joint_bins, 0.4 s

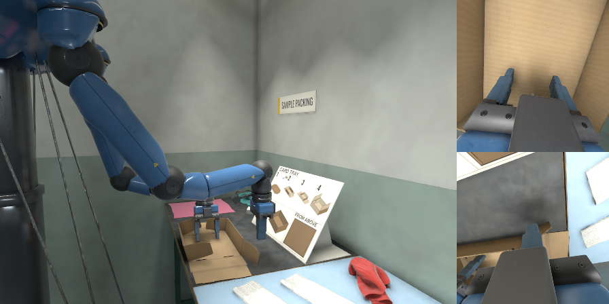R joints -7 28 69 0 -97 15, 598 -149 85, 0 0 -100, -13 -99 0, 0. L joints -13 9 83 15 -92 -85, 475 68 18, -4 -26 -97, -99 14 0, 69. Torso joints 742. Base. Camera 155 -943 462, 38 92 -10, 93 -38 -1

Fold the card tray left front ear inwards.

129 124 114 128 147 127 1 128 128 128 128 128 128 189 128 128 128 128
